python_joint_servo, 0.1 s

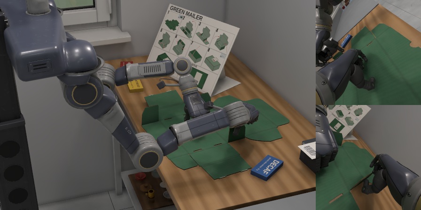R joints 7 38 -2 62 47 -62 -49, 655 -116 856, 21 31 -93, 74 57 36, 28, tips 16 17 107, 16 76 107, 6 44 74, -10 40 66, -21 39 59. L joints 5 43 -36 61 56 -80 -63, 523 -15 809, 1 0 -100, -2 100 0, 40, tips 15 -9 115, 15 -84 116, 6 -44 74, -10 -40 66, -21 -39 60. Torso joints 565. Base. Camera -191 -1319 1769, 35 79 -50, 91 -41 0
right.servo_j([0.119, 0.655, -0.037, 1.086, 0.828, -1.086, -0.863])
right.gripper.move(0.028)
right.move_thumb(0.016, 0.017, 0.107)
right.move_index(0.016, 0.076, 0.107)
right.move_middle(0.006, 0.044, 0.074)
right.move_ring(-0.010, 0.040, 0.066)
right.move_little(-0.021, 0.039, 0.059)
left.servo_j([0.082, 0.759, -0.627, 1.067, 0.984, -1.393, -1.101])
left.gripper.move(0.040)
left.move_thumb(0.015, -0.009, 0.115)
left.move_index(0.015, -0.084, 0.116)
left.move_middle(0.006, -0.044, 0.074)
left.move_ring(-0.010, -0.040, 0.066)
left.move_little(-0.021, -0.039, 0.060)
torso.move(0.565)
base.move(0.000, 0.000, 0.000)

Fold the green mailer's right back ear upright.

right.servo_j([0.084, 0.629, -0.006, 1.095, 0.833, -1.028, -0.740])
right.move_thumb(0.016, 0.017, 0.106)
right.move_index(0.016, 0.076, 0.108)
right.move_middle(0.006, 0.043, 0.074)
right.move_ring(-0.010, 0.040, 0.065)
left.servo_j([0.078, 0.750, -0.627, 1.034, 0.989, -1.374, -1.125])
left.gripper.move(0.038)
left.move_thumb(0.014, -0.012, 0.117)
left.move_index(0.014, -0.086, 0.117)
